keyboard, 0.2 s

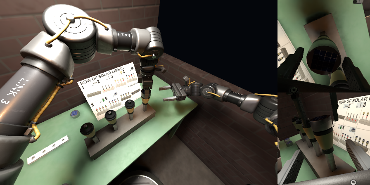R 148 440 424, -99 7 -13, -13 0 99, 80. L 41 407 410, 0 100 0, 2 0 -100, 73. Base. Camera 661, 0 71 70, 100 0 0

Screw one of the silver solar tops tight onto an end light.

L> q5 x3
